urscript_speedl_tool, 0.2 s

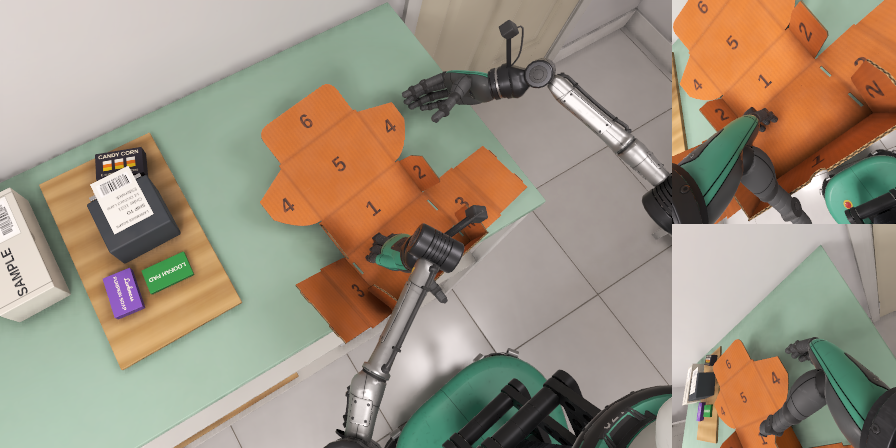R 188 864 572, -83 23 -51, -31 56 77, 96, tips 15 -15 121, 21 109 123, 3 109 124, -12 110 120, -28 106 101. L 164 926 246, 26 91 -33, 56 -42 -71, 96, tips 15 33 110, 21 -123 112, 4 -127 109, -12 -122 112, -28 -118 91. Base. Camera 962, 2 94 35, 100 -2 0

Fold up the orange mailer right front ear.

speedl(in_tool([-0.006, 0.020, 0.019, -0.03, 0.07, 0.10]), a=5) # right
rq_move(0) # right
set_thumb([0.000, 0.000, 0.000]) # right
set_index([0.000, 0.000, 0.000]) # right
set_middle([0.000, 0.000, 0.000]) # right
set_ring([0.000, 0.000, 0.000]) # right
set_little([0.000, 0.000, 0.000]) # right
speedl(in_tool([0.000, 0.000, 0.000, 0.00, 0.00, 0.00]), a=5) # left
rq_move(0) # left
set_thumb([0.000, 0.000, 0.000]) # left
set_index([0.000, 0.000, 0.000]) # left
set_middle([0.000, 0.000, 0.000]) # left
set_ring([0.000, 0.000, 0.000]) # left
set_little([0.000, 0.000, 0.000]) # left
set_base([0.000, 0.000, 0.00])
